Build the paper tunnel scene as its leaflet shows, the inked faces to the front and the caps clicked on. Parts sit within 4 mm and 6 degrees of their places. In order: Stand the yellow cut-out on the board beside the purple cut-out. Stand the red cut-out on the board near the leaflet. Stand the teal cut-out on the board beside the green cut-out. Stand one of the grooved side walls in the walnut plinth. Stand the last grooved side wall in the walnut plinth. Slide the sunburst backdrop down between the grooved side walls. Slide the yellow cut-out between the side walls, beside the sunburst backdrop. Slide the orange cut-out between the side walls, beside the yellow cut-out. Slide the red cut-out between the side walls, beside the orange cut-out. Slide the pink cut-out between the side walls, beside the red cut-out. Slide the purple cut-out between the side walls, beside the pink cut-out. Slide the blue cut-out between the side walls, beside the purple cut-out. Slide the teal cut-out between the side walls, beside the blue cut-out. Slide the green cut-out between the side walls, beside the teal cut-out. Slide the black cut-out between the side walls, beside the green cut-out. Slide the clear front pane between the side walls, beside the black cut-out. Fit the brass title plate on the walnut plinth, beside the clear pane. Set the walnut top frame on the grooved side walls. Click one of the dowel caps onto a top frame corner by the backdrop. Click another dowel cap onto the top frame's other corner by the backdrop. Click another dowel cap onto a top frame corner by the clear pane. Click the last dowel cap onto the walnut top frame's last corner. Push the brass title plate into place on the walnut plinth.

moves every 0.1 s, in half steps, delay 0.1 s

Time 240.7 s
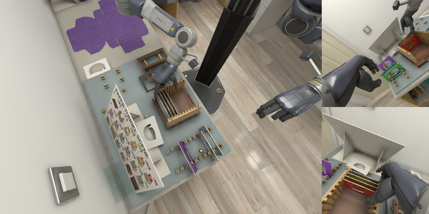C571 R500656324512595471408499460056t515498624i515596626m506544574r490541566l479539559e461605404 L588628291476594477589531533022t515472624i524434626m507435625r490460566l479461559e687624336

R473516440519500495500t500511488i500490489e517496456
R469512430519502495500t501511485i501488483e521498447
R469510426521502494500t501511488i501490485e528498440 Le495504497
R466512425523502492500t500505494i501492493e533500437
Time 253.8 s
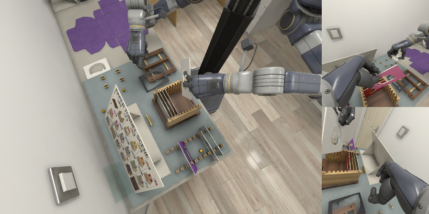C571 R475644354507598483478485404022t516521606i517573607m506543574r490540566l479539560e478655438 L522623321472583548594514530000t515460624i525449626m505448625r490458556l478458551e636606302

R487510504499508514500 L458526503448480469500
L464526502452482472500e409430522
L474530501466486480500e426468517
L486532500480490489500t504477490i495513494r500499500
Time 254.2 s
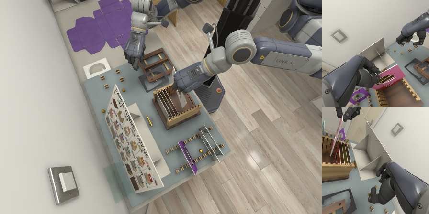C571 R470647355493598483473482406022t516521606i517573607m506543574r490540566l479539560e481658441 L514628320488598512592507539000t515460624i525449626m505448625r490458556l478458551e619583305

L498524500489496496500
hold
L505500503500500500500
hold
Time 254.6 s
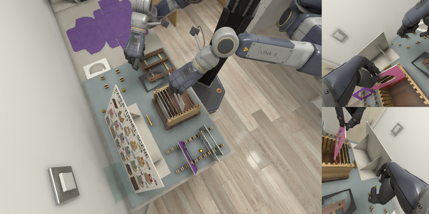C571 R471647354493598483473482405022t516521606i517573607m506543574r490540566l479539560e481658441 L511634319495600498590506543000t515460624i525450625m505448625r490457556l478458551e613581307

hold
L502502502499494506500
L505506503496488511500e503512495
L507514503497488509500
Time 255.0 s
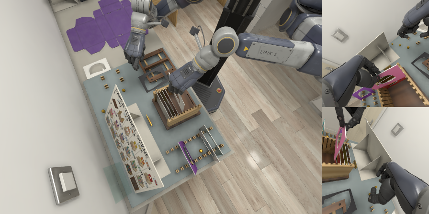C571 R470647355493598483473482405022t516521606i517573607m506543574r490540566l479539560e481658441 L511634319493600498589507545000t515460624i525450625m505448625r490457556l478458551e613581307

L504520501499494504500e497526492
L502514502498498502500e499524492
hold
R502500502
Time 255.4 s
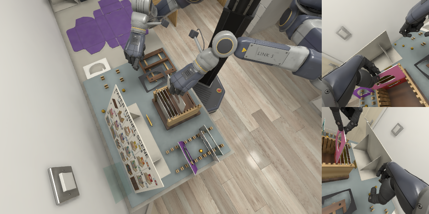C571 R471647354493598483473482405022t516521606i517573607m506543574r490540566l479539560e481658441 L511638319489599495586512550000t515460624i525450625m505448625r490457556l478458551e613586305

hold
hold
hold
L504500499
hold
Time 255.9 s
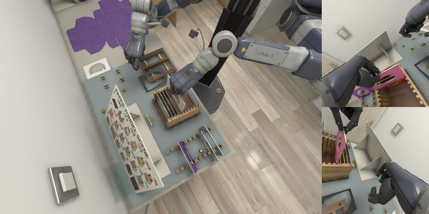C571 R471647355493598483473482405022t516521606i517573607m506543574r490540566l479539560e481658441 L511638319489599495586512550000t515460624i525450625m505448625r490457556l478458551e613586305

hold
hold
L502506502
L502516502
L502518502
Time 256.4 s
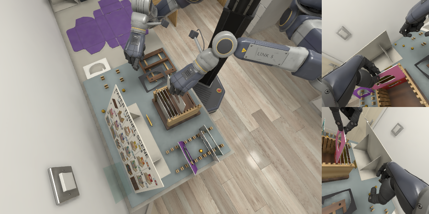C571 R471647355493598483473482405022t516521606i517573607m506543574r490540566l479539560e481658441 L511638319489599495586512550000t515460624i525450625m505448625r490457556l478458551e613586305

L504518501i495514493
L504520501
L504518501
L502510502
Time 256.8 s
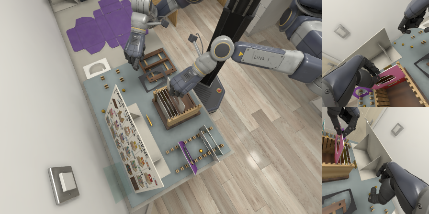C571 R471647355493598483473482405022t516521606i517573607m506543574r490540566l479539560e481658441 L511643319489599495586512550000t515460624i523449625m505448625r490457556l478458551e613589304

hold
hold
hold
L502518502e500508498
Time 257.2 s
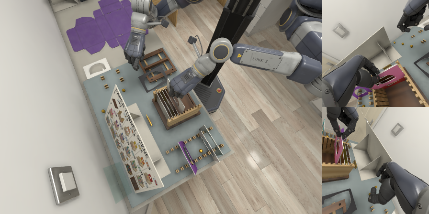C571 R471647355493598483473482405022t516521606i517573607m506543574r490540566l479539560e481658441 L511644319489599495586512550000t514460624i523449625m505448625r490457556l478458551e613590304

L502540502e497518496
L504552501e493522497
L502552502502502500500
L502550502
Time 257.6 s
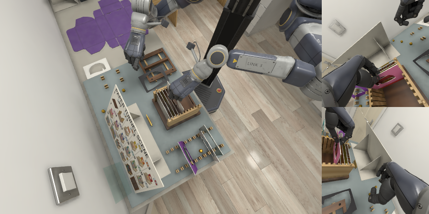C571 R471647355493598483473482405022t516521606i517573607m506543574r490540566l479539560e481658441 L511653319489599495586511549000t514460624i523449625m505448625r490457556l478458551e612593304

L504546499500500500500
L504538499
L502528502
L502514502
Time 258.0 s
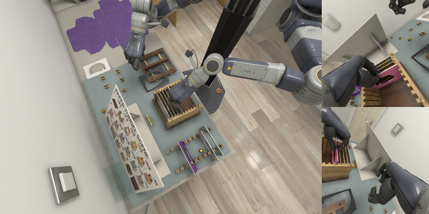C571 R471647355493598483473482405022t516521606i517573607m506543574r490540566l479539560e481658441 L511662319490599496586511549000t514460624i523449625m505448625r490457556l478458551e611599303

hold
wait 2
Lt502488496i498507497m500506497
L502494502t500501500i500501500m500501500e500492500
L505474503t500501500i500499500m500499500e502478502
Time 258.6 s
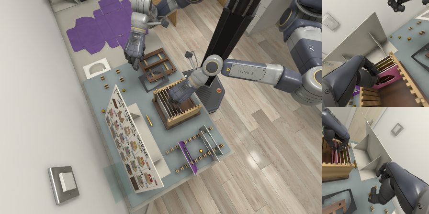C571 R471647355493598483473482405022t516521606i517573607m506543574r490540566l479539560e481658441 L511664319490599496586511549000t514460624i523449625m505448625r490457556l478458551e611600303

L506452501t500502500i500497500m500497500e505470503
L507444484502500498500t500503500i500496500m500496500e514470501
L509446462501502496500t500508500i500488501m500492500r500501502l500501501e522472500
L512458429503502495500t501506500i500491500r500500504l501502505e528480499
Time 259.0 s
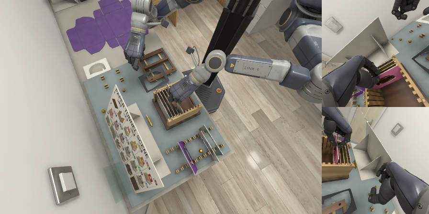C571 R470647355493598483473482405022t516521606i517573607m506543574r490540566l479539560e481658441 L511656318490599496586510549003t514463624i523446626m505444625r490457556l478458551e612595303

L515468400505502493500i500495499m501495499r500501504l500501503
L516480385505504491500m501498500l501502503
L518494383503504491500r500503504l501502503
L518510383503502491500r500502504
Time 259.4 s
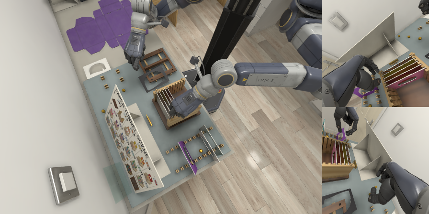C571 R471647355493598483473482405022t516521606i517573607m506543574r490540566l479539560e481658441 L514649299496600499588504548016t515469624i523437625m506437625r490458561l478460555e618593303

L518522385503502491500e485534497
L517536389503504491500r500500502l500500501e478536500
L516546394503504493500r500500502l500500501e466540502
L513552402503502493500
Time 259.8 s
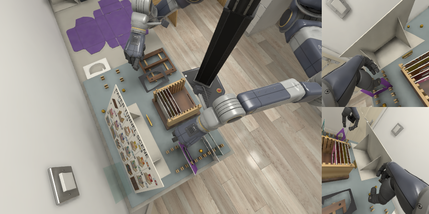C571 R471647355493598483473482405022t516521606i517573607m506543574r490540566l479539560e481658441 L517653273503600502589497546017t515469624i523437625m506437625r490460565l479462558e616601302

L513552412501502494500l500499501
L511544435499502496500
L508530456499502496500
L506514479
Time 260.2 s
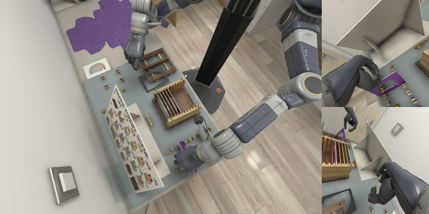C571 R471647354493598483473482405022t516521606i517573607m506543574r490540566l479539560e481658441 L520664255507600505589492544017t515469624i523437625m506437625r490460566l478461559e606609304

hold
hold
hold
L509512505498498500500
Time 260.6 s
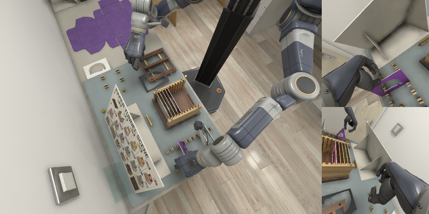C571 R471647355493598483473482405022t516521606i517573607m506543574r490540566l479539560e481658441 L520667252508600505590491543017t515469624i523437625m506437625r490460566l478461559e603610305

L515526505
L516528507
L513524506
L511522506
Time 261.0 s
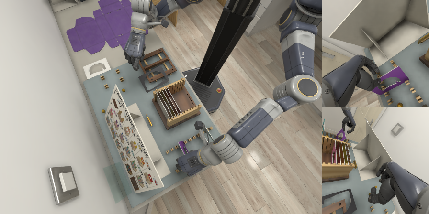C571 R471647355493598483473482405022t516521606i517573607m506543574r490540566l479539560e481658441 L522671252508600504589491544017t515469624i523437625m506437625r490460566l478461559e606613304

L509520506
L507512505
hold
hold
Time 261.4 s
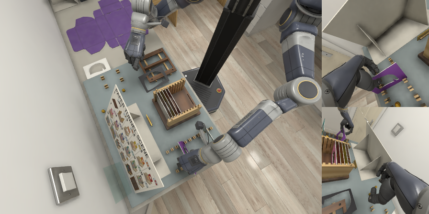C571 R471647355493598483473482405022t516521606i517573607m506543574r490540566l479539560e481658441 L524675253508600504589491544017t515469624i523437625m506437625r490460566l478461559e608615304

hold
Lt500496501i501504501m500505500
hold
Lt500495500i500506500m500506500
Lt500494499i500507499m500506499
